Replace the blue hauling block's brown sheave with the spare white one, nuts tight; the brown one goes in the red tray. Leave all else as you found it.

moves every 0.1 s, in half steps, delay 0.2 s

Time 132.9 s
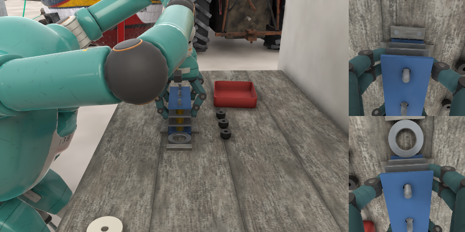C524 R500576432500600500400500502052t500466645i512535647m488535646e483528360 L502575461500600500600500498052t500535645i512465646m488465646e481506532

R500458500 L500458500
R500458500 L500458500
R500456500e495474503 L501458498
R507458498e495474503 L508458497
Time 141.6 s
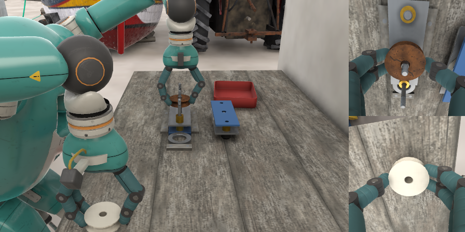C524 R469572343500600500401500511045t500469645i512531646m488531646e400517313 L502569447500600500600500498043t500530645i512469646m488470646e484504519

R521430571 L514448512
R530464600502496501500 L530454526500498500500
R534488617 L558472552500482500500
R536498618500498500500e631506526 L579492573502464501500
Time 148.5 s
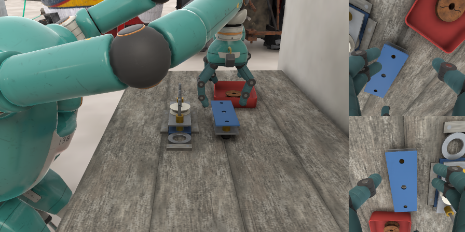C524 R528569424499600500400499502073t500454645i512545647m488544647e484526365 L533563458500600500595500531073t500545645i512455647m488455646e486507516

L495536488499548502500
R499500502 L498518499498530499500
R497500500500502500500 L499506502498512499500
hold
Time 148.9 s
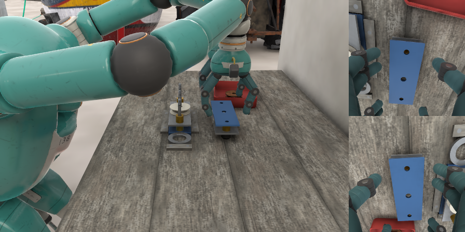C524 R528572424500600500400500502073t500454645i512545647m488544647e484527365 L530571453500600500600500499073t500545645i512455647m488455646e488511515

R500500500
R502502501t500503500i500497500m500497500 L501502498t500497500i500503500m500503500
R500514500t500505500i500496500m500496500 L500514500t500494500i500504500m500504500
R501530498t500503500i500497500m500497500 L500530500t500498500i500503500m500503500
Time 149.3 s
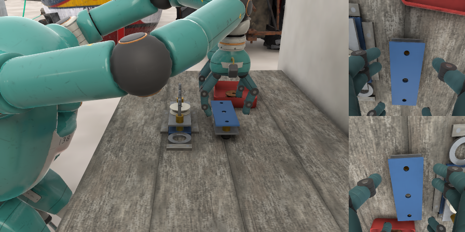C524 R528572424500600500400500502073t500455646i512545647m488544647e484527365 L531571453500600500600500497072t500545645i512456647m488455646e488511515

R501546498t500507500i500495500m500495500 L502546501t500493500i500505500m500506500
R500554500t500499500i500499500m500499500 L500554500502498501500t500501500i500501500m500501500
R500546500t500499500m500501500 L500546500
R500530500t500497500 L500530500i500498500m500498500
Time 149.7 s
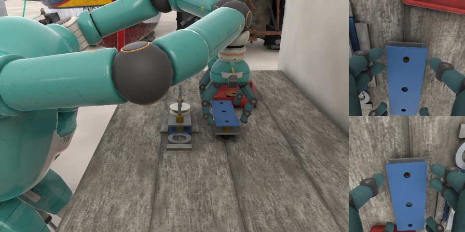C524 R528581423500600500400500502063t500460646i512540647m488540647e485532363 L531580453500600500600500498062t500540645i512460647m488460646e490515515

R500514500i500501500 L500514500
Li500499500
hold
R500500500t500504500i500496500m500496500 Lt500496500i500504500m500504500
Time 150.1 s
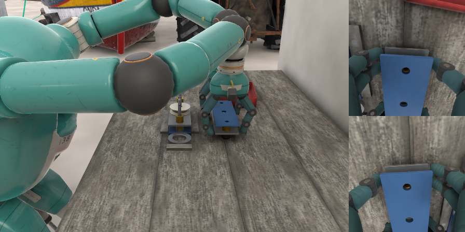C524 R528585423500600500400500502067t500458646i512541647m488541647e485534363 L531584453500600500600500498067t500542645i512459647m488459646e490517515

Rt500511500i500489500m500489500 Lt500489500i500511500m500511500
Rt500505500i500496500m500496500 Lt500495500i500504500m500504500
Rt500502500i500498500m500498500 Li500502500m500502500
Rt500506499i500496499m500496499 Lt500495499i500504499m500504499
Rt500514497i500490498m500490498 Lt500487498i500510499m500510499
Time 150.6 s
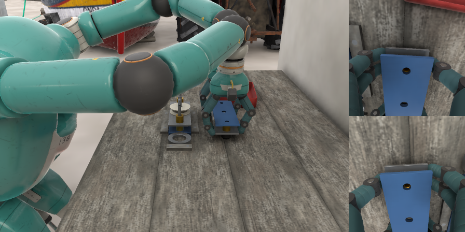C524 R528585424500600500400500502056t500463646i512536647m488536647e485534363 L531584453500600500600500498056t500537645i512464647m488464647e490517515

Rt500521495i500484497m500484497 Lt500480495i500516497m500516497
Ri500484497 Lt500480495
Rt500521495i500483497m500484497 Lt500479495i500516497m500517497
Rm500484497
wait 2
R500490500 L500490500
R500480500 L500480500
